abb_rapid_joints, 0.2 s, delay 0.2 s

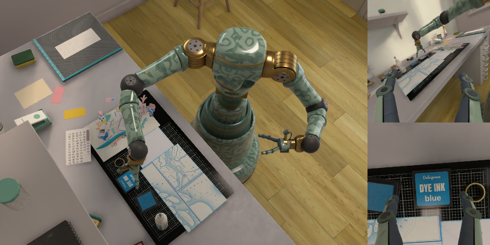R joints 93 54 -92 79 -111 75 -19, 520 -329 57, 25 -22 -94, -67 -74 -1, 83, tips 0 -50 96, 0 49 97. L joints 7 43 8 122 123 -68 6, 337 135 159, 16 -98 -7, -90 -12 -41, 83, tips 0 50 96, 0 -49 97. Torso joints 251. Camera 963 -39 1364, -48 -9 -87, -19 98 0
T_ROB_R: MoveAbsJ [92.5,54.0,-92.1,78.9,-110.8,74.8,-19.1], vmax, fine, tool0;
T_ROB_R: g_MoveTo 83.2;
T_ROB_R: Set_thumb [0.0,-49.5,96.4];
T_ROB_R: Set_index [0.0,49.0,96.9];
T_ROB_L: MoveAbsJ [6.9,42.7,8.2,121.7,122.5,-68.2,5.7], vmax, fine, tool0;
T_ROB_L: g_MoveTo 83.2;
T_ROB_L: Set_thumb [0.0,49.7,96.4];
T_ROB_L: Set_index [0.0,-49.4,96.7];
Set_torso [251.3];

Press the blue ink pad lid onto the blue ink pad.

T_ROB_R: MoveAbsJ [88.8,53.2,-92.9,75.3,-112.1,70.0,-20.4], vmax, fine, tool0;
